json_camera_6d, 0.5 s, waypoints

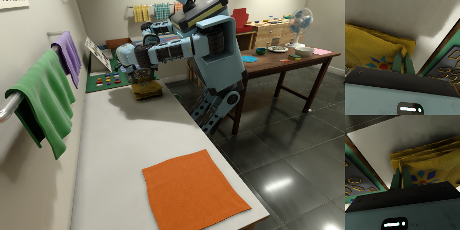R -152 -266 1286, -15 85 50, 33 52 -79, 7. L -265 -237 1254, 27 75 60, -33 -52 79, 8. Base. Camera 1349, -5 -82 -56
{"right": {"position": [-0.152, -0.266, 1.286], "rotation": [0.932, -0.050, 0.358, 0.330, 0.520, -0.788], "gripper": 0.007}, "left": {"position": [-0.265, -0.237, 1.254], "rotation": [-0.905, 0.410, -0.111, -0.330, -0.516, 0.790], "gripper": 0.008}, "base": [0.000, 0.000, 0.000]}

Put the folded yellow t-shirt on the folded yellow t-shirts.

{"right": {"position": [-0.153, -0.271, 1.290], "rotation": [0.931, -0.052, 0.360, 0.333, 0.520, -0.786], "gripper": 0.040}, "left": {"position": [-0.268, -0.241, 1.260], "rotation": [-0.908, 0.405, -0.107, -0.325, -0.519, 0.790], "gripper": 0.040}, "base": [0.000, 0.000, 0.000]}
